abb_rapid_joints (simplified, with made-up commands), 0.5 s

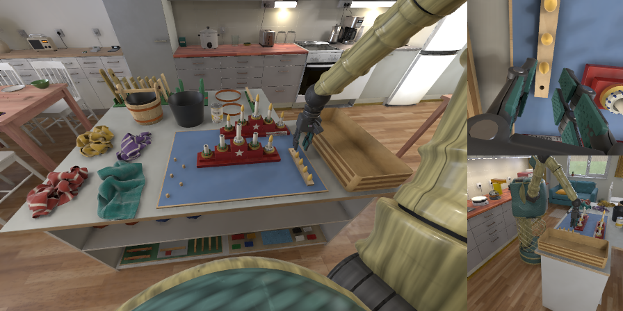R joints 158 26 -20 115 -25 -37 16, 584 -525 105, 0 0 -100, 42 91 0, 32. Torso joints 558. Base. Head -20 43. Camera 128 -31 592, 69 -25 -68, -34 -94 0
MoveAbsJ [158.1,26.0,-20.0,115.5,-25.3,-36.5,16.4], v10, fine, tool0;
g_MoveTo 32.5;
Set_torso [558.5];
Set_base [0.0,0.0,0.0];
Set_head [-20.1,43.0];

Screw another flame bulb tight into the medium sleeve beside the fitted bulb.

MoveAbsJ [157.1,26.9,-20.0,115.6,-26.2,-35.2,14.6], v30, fine, tool0;
g_MoveTo 33.0;
Set_base [-0.1,0.0,0.0];
